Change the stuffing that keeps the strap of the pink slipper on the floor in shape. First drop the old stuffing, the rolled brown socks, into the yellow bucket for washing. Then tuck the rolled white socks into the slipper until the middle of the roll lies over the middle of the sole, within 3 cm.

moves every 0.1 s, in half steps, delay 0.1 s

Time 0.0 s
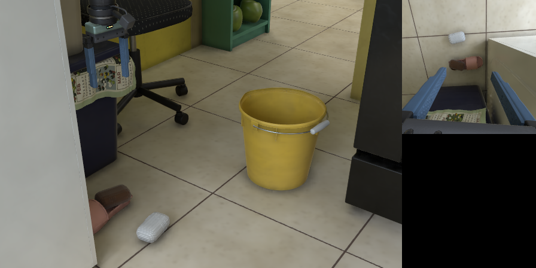C529 R449626537500600500428500431080e521567559

hold
R500502500
R500508500e500508500
R500516500e500518500
R500524500e500526500
R500530500e500532500
R500538500e500538500
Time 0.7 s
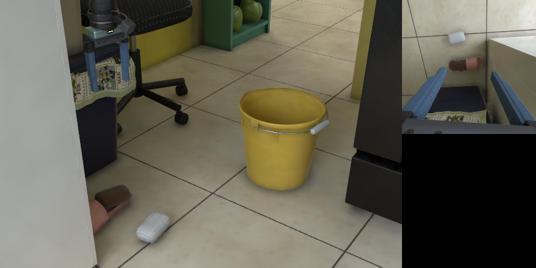C529 R449629537500600500428500431080e521571559

R500544500e500542500
R500550500e500544498
R500550500e500544498
R500546500e500542498
R500540500e500540500
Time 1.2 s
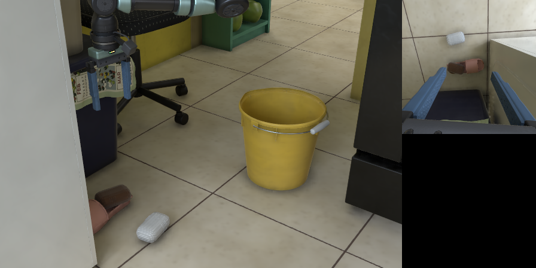C529 R449642537500600500428500431080e521582559

R500538500e500540500
R500540500e500540500
R500542500e500540500
R500540500e500540500
R500536500e500540500
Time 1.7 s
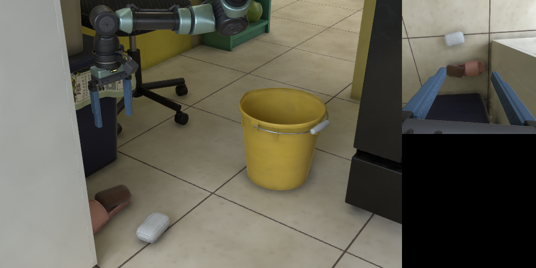C529 R449653537500600500428500431080e521593559

R500538500e500540500
R500540500e500540500
R500540500e500540500
R500542500e500540500
R500540500e500540500
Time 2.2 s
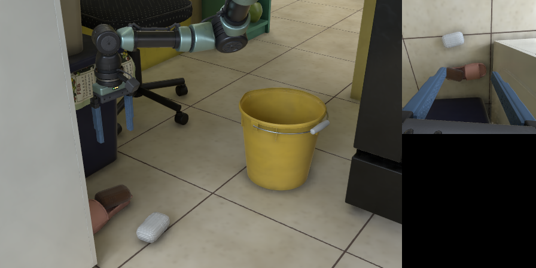C529 R449664537500600500428500431080e521604559

R500538500e500540500
R500536500e500538502
R500540500e500540500
R500540500e500540500
R500542500e500540500
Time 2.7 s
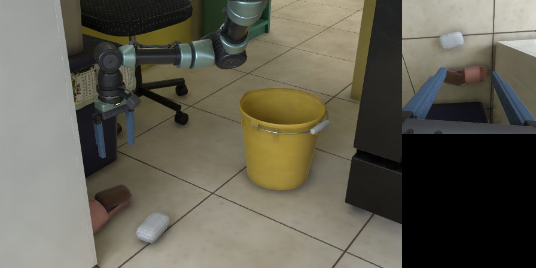C529 R449675537500600500428500431080e521615559

R500542500e500540500
R500540500e500540500
R500538500e500540500
R500538500e500540500
R500540500e500540500
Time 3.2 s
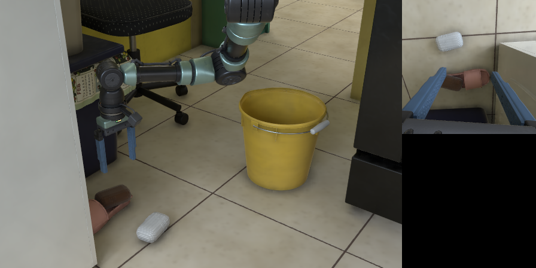C529 R449687537500600500428500431080e521626559

R500540500e500540500
R500538500e500540500
R500538500e500540500
R500540500e500540500
R500536500e500538502
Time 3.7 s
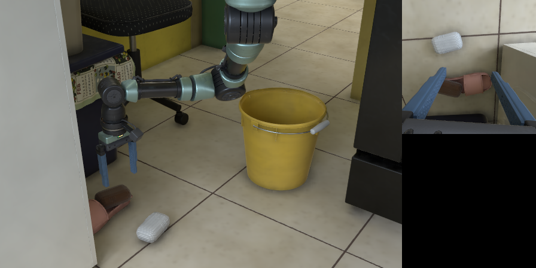C529 R449697537500600500428500431080e521638559

R500528500e498536504
R500520500e498528502
R500512500e500516500
hold
hold
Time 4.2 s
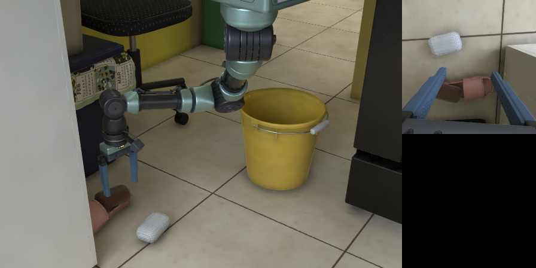C529 R449704537500600500428500431080e521646559

R500502502500498500500
R495504514500488500500
R488506527502474500500
R484508537502466500500
R483510539502466500500
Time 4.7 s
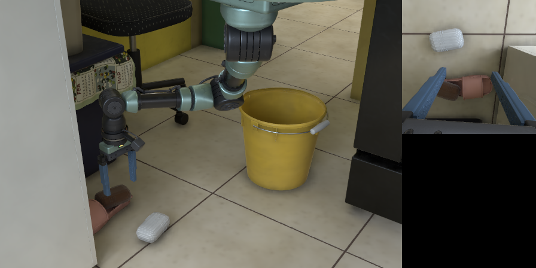C529 R447705540500600500435500424080e520644561

R483510541502466500500
R483508541502464500500
R483508539502464500500
R483510539502464500500
R483510539502464500500
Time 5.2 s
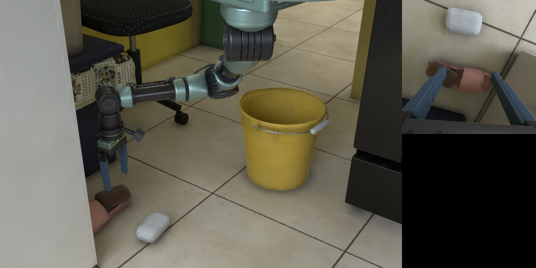C529 R443707551500600502464502407080e516638566

R483510541502464500500e485474517
R483512541502464500500
R485514539502464500500
R486516537504464500500
R486516537504464500500
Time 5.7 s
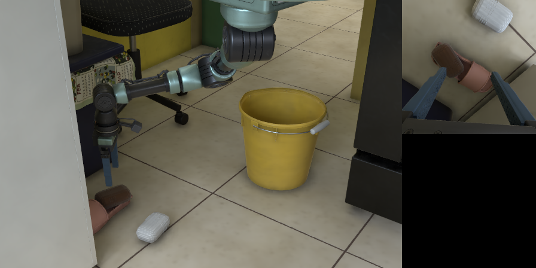C529 R438711562499600503497503400080e512632569

R486518537502464500500
R484522535502464500500
R484524533502464500500
R488526531502464500500
R490530527502464500500
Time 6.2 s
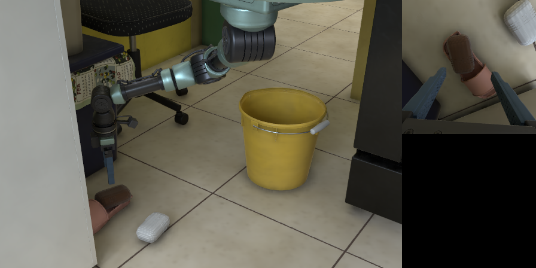C529 R434716572498600505531506405080e507630569

R491534521502466500500
R493536514502476500500
R495530508
R498518504
hold
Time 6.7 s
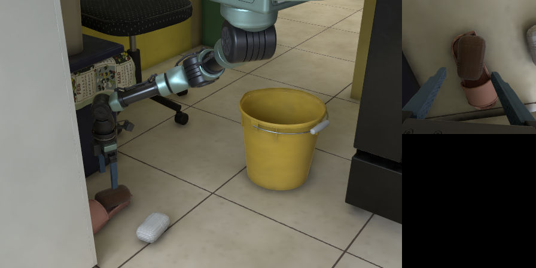C529 R432725577497600506554507416080e503631567

hold
R500500500500498500500
hold
hold
R506514502e502500500
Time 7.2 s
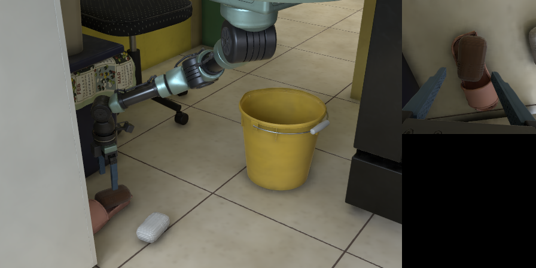C529 R432726577497600506554507416080e503632566

R514530505e502506496
R514542505
R510550505
R504550504
R500546502
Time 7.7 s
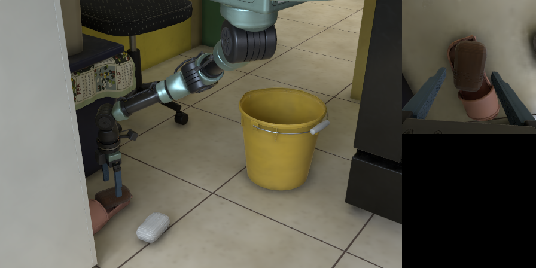C529 R434734578497600506554507416080e502635564

R500538502
R500530502
R498518502
hold
hold
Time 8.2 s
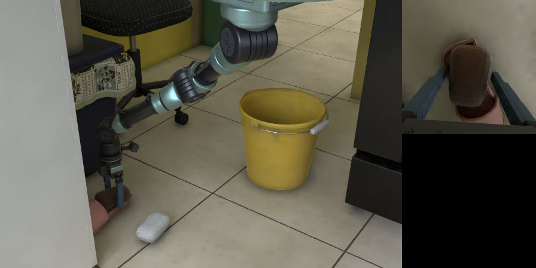C529 R434744579497600506554507416080e497638558

hold
R500500500500502500460
R500500500500502500460
R500500500500500500460
R500500500500500500464
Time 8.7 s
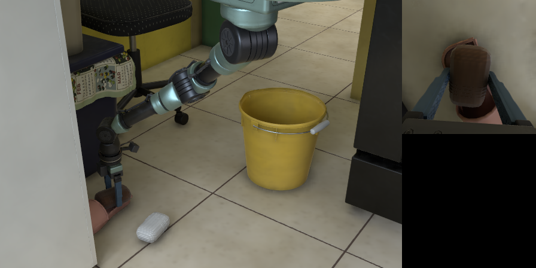C529 R434744579497600506553507416059e496638558

hold
hold
R500498500
R500482500
R504460500
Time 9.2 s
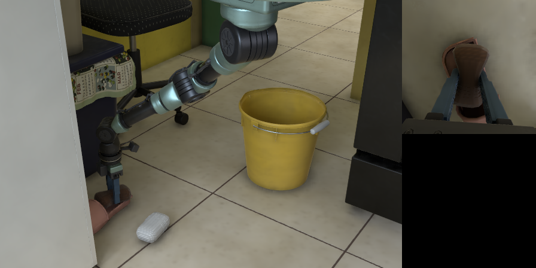C529 R434743579497600506553507416034e497638558

R516436507e549474545
R531422512e565468552
R555422520498498500500e581468551
R573430525e591470544
R582434529498496498500e594468534
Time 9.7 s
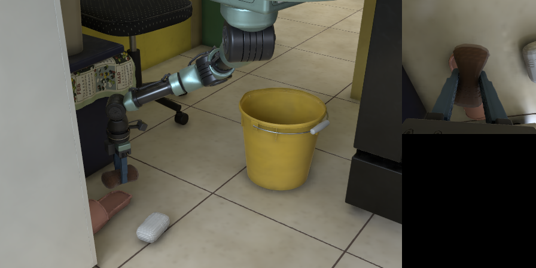C529 R443724582496600506554507416033e512632570

R584436530498494498500e590466526
R584438530498494498500e587464520
R582438529498496498500e583462514
R584438530498496498500e582460507
R584438530498494498500e580458501
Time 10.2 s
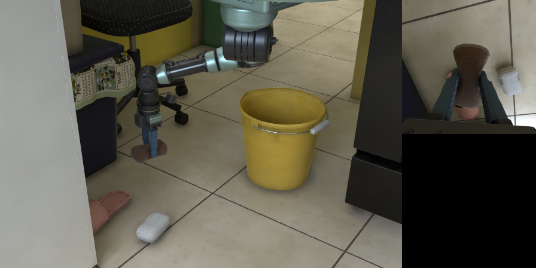C529 R466707590496600505558506418033e537622576

R582438529498494498500e576456495
R582438529498496498500e573454491
R584440530498496498500
R584440532498496500500
R584440532498494500500
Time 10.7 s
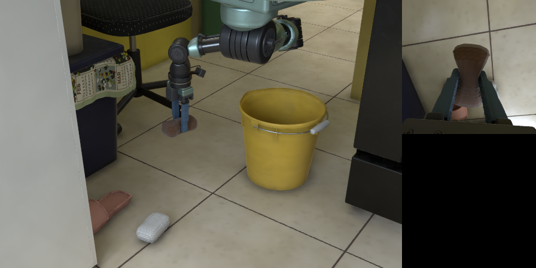C529 R489690598497600504562505421033e559610574

R586442532500494498500
R586446530500496498500
R588446532498496498500e550458469
R590450532498496498500e546462467
R590452534498496498500e540468467
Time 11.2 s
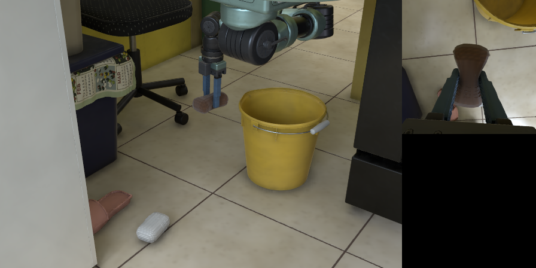C529 R513674607498600503565503424033e576599566

R592458534498494498500e538472464
R596464534e532478468
R598474535500496500500e528484470
R600484537500494500500e522486475
R600504537500494498500
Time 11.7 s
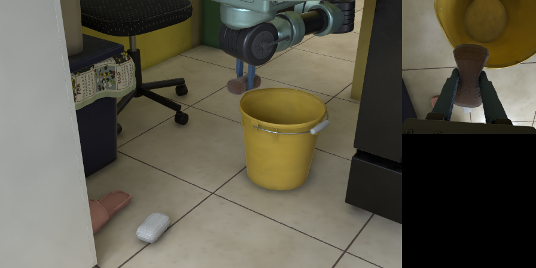C529 R537665615498600501568502427033e586592557

R594526534498494498500
R584550530
R571570525500496498500
R555588520500494498500
R541598515500494498500e483546511
